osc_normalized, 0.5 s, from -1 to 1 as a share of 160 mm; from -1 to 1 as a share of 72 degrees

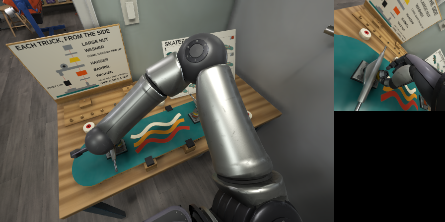R 438 28 124, -1 0 -100, 97 -26 0, 15, tips 13 20 104, 13 59 105, 6 36 62, -8 34 55. Base. Head -25 52. Camera 119 -33 635, 56 -26 -79, -42 -91 0

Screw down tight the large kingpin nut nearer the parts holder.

[-0.003, -0.005, 0.002, -0.002, -0.005, 0.038, 0.62, 0.000, 0.000, 0.000, 0.000, 0.000, 0.000, 0.000, 0.000, 0.000, 0.000, 0.000, 0.000, 0.000, 0.000, 0.000, 0.000, 0.000]
